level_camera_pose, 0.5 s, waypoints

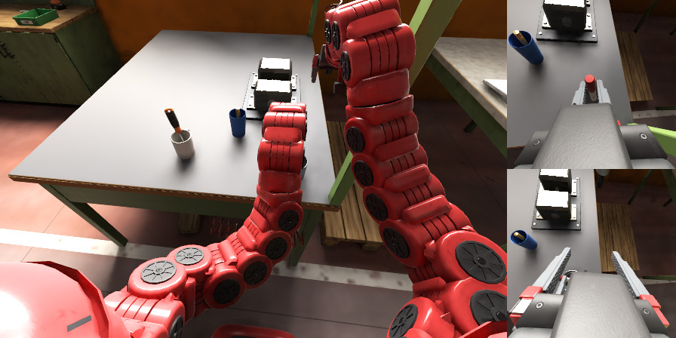R 216 305 583, 20 75 63, 97 -7 -23, 80. L 122 459 548, 21 71 67, 98 -18 -11, 19. Camera 663, 0 77 64, 100 0 0
R554576396520575563597493477080 L531615387521571567598482489019

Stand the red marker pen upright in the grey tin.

L530622388521571567598482489000
